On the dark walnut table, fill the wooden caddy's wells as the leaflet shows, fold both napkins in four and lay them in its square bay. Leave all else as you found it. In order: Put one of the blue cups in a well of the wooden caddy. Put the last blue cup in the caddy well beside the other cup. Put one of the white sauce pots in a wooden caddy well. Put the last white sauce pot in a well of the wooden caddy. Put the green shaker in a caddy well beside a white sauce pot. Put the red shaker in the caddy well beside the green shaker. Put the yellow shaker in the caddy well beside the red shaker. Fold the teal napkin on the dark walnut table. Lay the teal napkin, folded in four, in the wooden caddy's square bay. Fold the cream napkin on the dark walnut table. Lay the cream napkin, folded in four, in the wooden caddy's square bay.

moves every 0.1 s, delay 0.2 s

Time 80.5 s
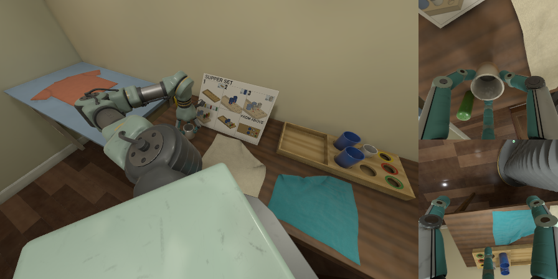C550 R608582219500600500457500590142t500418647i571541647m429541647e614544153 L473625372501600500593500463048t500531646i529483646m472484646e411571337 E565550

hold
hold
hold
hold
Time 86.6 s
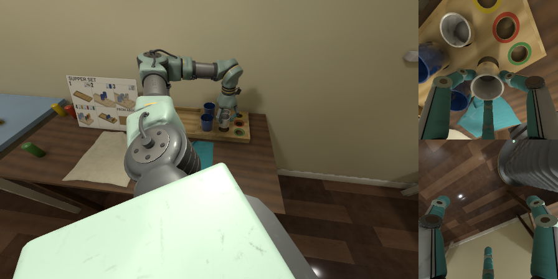C550 R608582219500600500457500590142t500418647i571541647m429541647e614544152 L518626388499600499598501479048t500531646i529484646m472484646e452554367 E565550

hold
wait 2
L500499499
L500500499
L501502499
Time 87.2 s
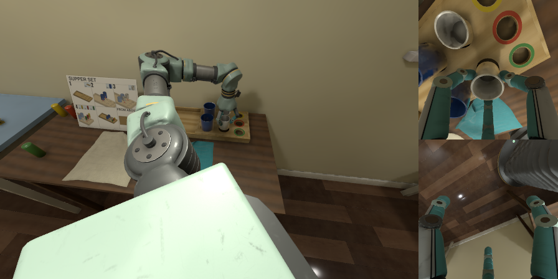C550 R608582219500600500457500590142t500418647i571541647m429541647e614544152 L518627388500600500598500479048t500531646i529484646m472484646e453554367 E565550

L501504499
L501505499
L500505499
L500505499
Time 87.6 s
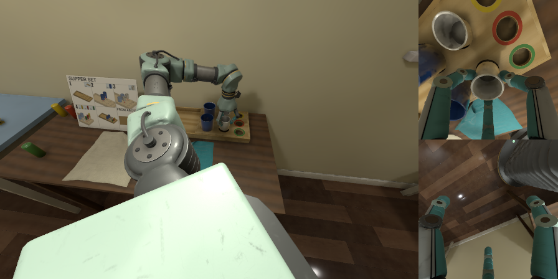C550 R608582219500600500457500590142t500418647i571541647m429541647e614544152 L519629388499600500598500479048t500531646i529484646m472484646e453554367 E565550

L499506499
L499506499
L499506499
L499505499
